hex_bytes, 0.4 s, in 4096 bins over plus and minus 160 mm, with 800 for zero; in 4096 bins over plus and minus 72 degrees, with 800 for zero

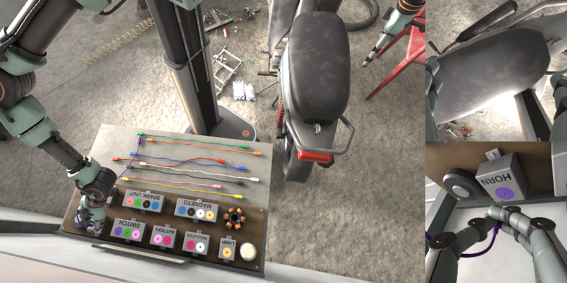R -488 756 46, -52 76 -39, 78 25 -57, 0, tips 0 -7 144, 12 -1 143, -12 13 148. L 500 623 588, 0 100 0, -65 0 -76, 126, tips 0 75 145, 12 -74 147, -12 -74 147. Base. Camera 844, -9 91 40, 100 10 0

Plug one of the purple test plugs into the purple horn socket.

83D81684A800800800FFF800800800800800800800800800800800800800800800000800800800800800800800800800800800800
